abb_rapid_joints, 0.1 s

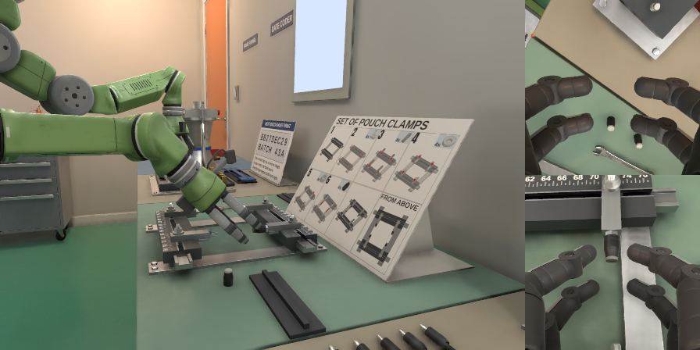R joints -25 -42 61 69 -10 -56 141, 515 -82 50, 70 -1 -71, -1 -100 0, 26, tips 19 -21 147, 18 21 146, -18 21 146, -18 -21 146. L joints 31 -18 66 60 129 136 -45, 428 402 109, 0 0 -100, 79 61 0, 32, tips 18 24 131, 18 -24 130, -18 -24 130, -18 24 130. Torso joints 767. Base. Camera 323 -712 273, 33 93 -18, 94 -33 1
T_ROB_R: MoveAbsJ [-25.2,-42.4,60.9,68.8,-9.9,-55.9,141.0], vmax, fine, tool0;
T_ROB_R: g_MoveTo 25.9;
T_ROB_R: Set_thumb [18.7,-21.1,146.9];
T_ROB_R: Set_index [18.4,20.9,146.3];
T_ROB_R: Set_middle [-18.4,21.3,146.3];
T_ROB_R: Set_ring [-18.4,-21.0,146.3];
T_ROB_L: MoveAbsJ [30.9,-18.5,65.8,59.9,129.0,136.1,-44.7], vmax, fine, tool0;
T_ROB_L: g_MoveTo 31.9;
T_ROB_L: Set_thumb [18.3,24.2,130.7];
T_ROB_L: Set_index [18.4,-23.7,130.4];
T_ROB_L: Set_middle [-18.4,-24.2,130.5];
T_ROB_L: Set_ring [-18.4,24.2,130.1];
Set_torso [766.8];
Set_base [0.0,0.0,0.0];

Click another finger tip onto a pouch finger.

T_ROB_R: MoveAbsJ [-26.1,-41.3,68.1,66.2,-2.3,-74.4,138.7], vmax, fine, tool0;
T_ROB_R: g_MoveTo 26.1;
T_ROB_R: Set_index [18.4,21.0,146.3];
T_ROB_R: Set_middle [-18.4,22.0,146.3];
T_ROB_R: Set_ring [-18.4,-21.3,146.4];
T_ROB_L: MoveAbsJ [30.9,-18.3,65.7,59.8,129.1,136.1,-44.6], vmax, fine, tool0;
T_ROB_L: g_MoveTo 32.4;
T_ROB_L: Set_thumb [18.3,24.1,130.6];
T_ROB_L: Set_index [18.4,-23.8,130.3];
T_ROB_L: Set_middle [-18.4,-23.4,130.7];
T_ROB_L: Set_ring [-18.4,24.3,130.1];
